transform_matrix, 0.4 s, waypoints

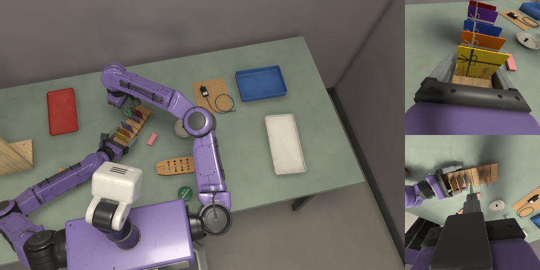R 579 -14 200, 0 0 -100, 77 -64 0, 0. L 544 18 21, 70 -57 -43, -64 -77 0, 82. Base. Camera -140 -144 1438, 40 -10 -91, -20 -98 2
right matrix: 0.635 0.772 -0.002 0.579 0.772 -0.635 -0.001 -0.014 -0.002 -0.001 -1.000 0.200; gripper: 0.000
left matrix: 0.331 -0.637 0.696 0.544 -0.275 -0.771 -0.575 0.018 0.903 -0.001 -0.430 0.021; gripper: 0.082
base: 0.000 0.000 0.000

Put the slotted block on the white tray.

right matrix: 0.636 0.772 0.001 0.579 0.772 -0.636 -0.002 -0.014 -0.001 0.002 -1.000 0.200
left matrix: 0.328 -0.631 0.703 0.545 -0.270 -0.775 -0.571 0.017 0.905 -0.002 -0.425 0.020; gripper: 0.058
